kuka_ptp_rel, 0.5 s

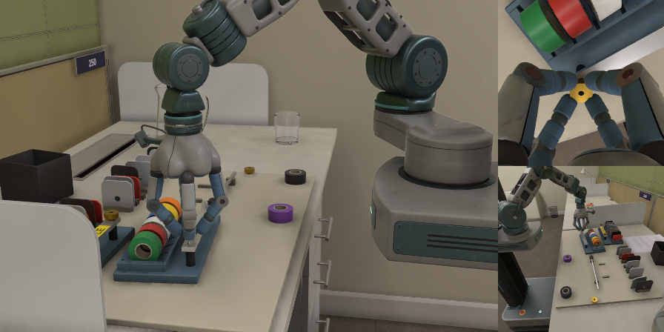R joints 63 -105 41 87 -1 53 -160, 467 153 98, -1 0 -100, -93 -38 1, 20, tips 0 -19 157, 19 0 157, 0 20 157, -20 0 156. Torso joints 569. Base. Camera 138 1038 480, 24 -93 -29, -97 -24 -1

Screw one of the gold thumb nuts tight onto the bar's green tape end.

PTP_REL {A1 -0.20, A2 0.17, A3 1.23, A4 0.28, A5 0.01, A6 -1.50, A7 0.00}
GRIP(4.9)
